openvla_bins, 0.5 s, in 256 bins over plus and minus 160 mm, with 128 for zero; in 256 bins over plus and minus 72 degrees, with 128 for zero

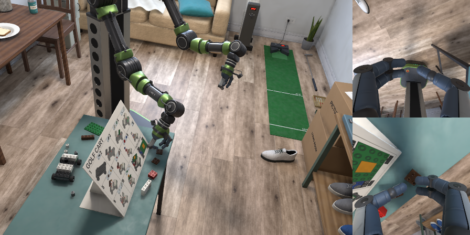R -85 153 1532, -10 76 64, 78 -34 52, 15, tips 0 -17 129, 12 15 130, -12 15 130. L 271 -167 1762, -10 76 64, -57 48 -66, 20, tips 0 19 129, 12 -18 131, -12 -18 131. Base. Camera 1142, 10 -76 -64

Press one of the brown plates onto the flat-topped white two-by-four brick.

128 133 132 128 127 127 30 128 128 128 128 128 128 128 128 128 128 128 128 128 128 128 42 128 128 128 128 128 128 128 128 128 128 128 128
